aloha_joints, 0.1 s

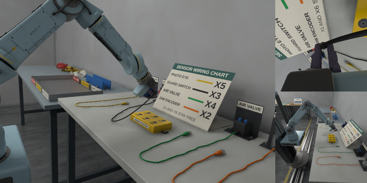R joints -20 41 -24 96 99 13 -2, 737 49 128, 72 3 -69, -70 2 -72, 12. Torso joints 523. Base. Camera 110 -685 351, 57 79 -23, 82 -57 7
[-0.352, 0.719, -0.411, 1.683, 1.720, 0.226, -0.027, 0.17, 0.523, 0.000, 0.000, 0.000]

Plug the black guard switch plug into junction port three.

[-0.341, 0.699, -0.453, 1.714, 1.604, 0.269, -0.368, 0.00, 0.522, 0.000, 0.000, 0.000]
